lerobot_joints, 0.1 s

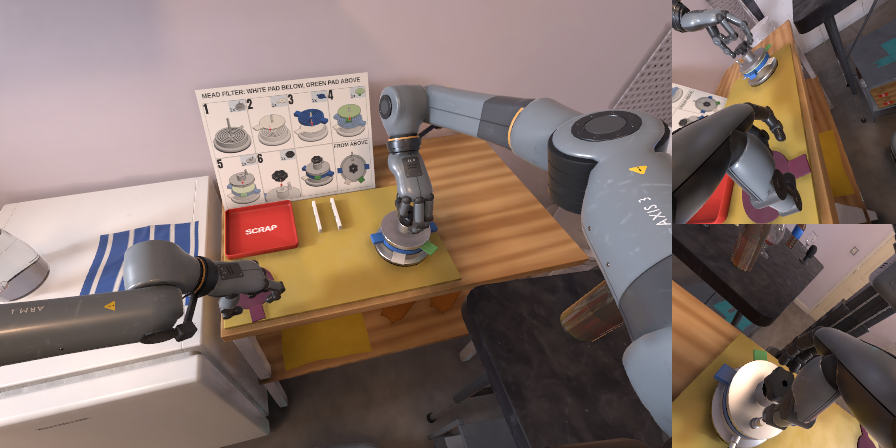R joints 80 39 -96 44 -65 107 10, 564 -206 123, -1 2 -100, -99 -14 1, 59, tips 17 9 124, 27 84 125, 6 85 125, -13 40 66. L joints 47 81 -84 134 50 -28 14, 417 129 50, 0 1 -100, -45 89 1, 27, tips 17 -16 108, 27 -76 109, 6 -44 75, -13 -40 67. Torso joints 727. Base. Head -5 50. Camera 128 -6 627, 64 -6 -77, -9 -100 0
{"right_j1.pos": 80.5, "right_j2.pos": 39.3, "right_j3.pos": -96.3, "right_j4.pos": 44.5, "right_j5.pos": -65.1, "right_j6.pos": 107.4, "right_j7.pos": 9.7, "right_grip.pos": 61, "right_thumb_x.pos": 17.0, "right_thumb_y.pos": 9.1, "right_thumb_z.pos": 123.9, "right_index_x.pos": 27.0, "right_index_y.pos": 84.2, "right_index_z.pos": 124.7, "right_middle_x.pos": 5.6, "right_middle_y.pos": 84.6, "right_middle_z.pos": 124.5, "right_ring_x.pos": -13.1, "right_ring_y.pos": 40.1, "right_ring_z.pos": 66.1, "left_j1.pos": 46.9, "left_j2.pos": 80.5, "left_j3.pos": -83.5, "left_j4.pos": 133.6, "left_j5.pos": 49.7, "left_j6.pos": -28.1, "left_j7.pos": 14.1, "left_grip.pos": 28, "left_thumb_x.pos": 17.0, "left_thumb_y.pos": -16.5, "left_thumb_z.pos": 108.0, "left_index_x.pos": 26.7, "left_index_y.pos": -76.2, "left_index_z.pos": 109.0, "left_middle_x.pos": 5.6, "left_middle_y.pos": -44.1, "left_middle_z.pos": 74.6, "left_ring_x.pos": -13.1, "left_ring_y.pos": -40.4, "left_ring_z.pos": 66.7, "t1.pos": 727.0, "forward.pos": 0.0, "left.pos": 0.0, "turn_left.pos": 0.0, "pan.pos": -5.0, "tilt.pos": 50.0}

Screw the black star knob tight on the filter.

{"right_j1.pos": 85.1, "right_j2.pos": 39.4, "right_j3.pos": -100.1, "right_j4.pos": 53.2, "right_j5.pos": -76.3, "right_j6.pos": 106.1, "right_j7.pos": -9.2, "right_grip.pos": 61, "right_thumb_x.pos": 17.0, "right_thumb_y.pos": 8.8, "right_thumb_z.pos": 123.9, "right_index_x.pos": 26.9, "right_index_y.pos": 84.2, "right_index_z.pos": 124.8, "right_middle_x.pos": 5.6, "right_middle_y.pos": 84.8, "right_middle_z.pos": 124.7, "right_ring_x.pos": -13.3, "right_ring_y.pos": 40.0, "right_ring_z.pos": 66.2, "left_j1.pos": 46.9, "left_j2.pos": 80.5, "left_j3.pos": -83.5, "left_j4.pos": 133.6, "left_j5.pos": 49.7, "left_j6.pos": -28.1, "left_j7.pos": 14.1, "left_grip.pos": 29, "left_thumb_x.pos": 17.0, "left_thumb_y.pos": -16.3, "left_thumb_z.pos": 108.1, "left_index_x.pos": 26.8, "left_index_y.pos": -76.2, "left_index_z.pos": 109.1, "left_middle_x.pos": 5.6, "left_middle_y.pos": -44.1, "left_middle_z.pos": 74.7, "left_ring_x.pos": -13.4, "left_ring_y.pos": -40.2, "left_ring_z.pos": 66.1, "t1.pos": 726.9, "forward.pos": 0.0, "left.pos": 0.0, "turn_left.pos": 0.0, "pan.pos": -5.0, "tilt.pos": 49.9}
